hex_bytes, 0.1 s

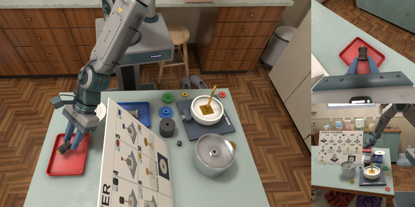R -259 582 288, -41 76 -50, -74 5 67, 31. Base. Camera 627, 1 80 61, 100 -1 0

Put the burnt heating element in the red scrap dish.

7E87FD83488580D827FFF800800800
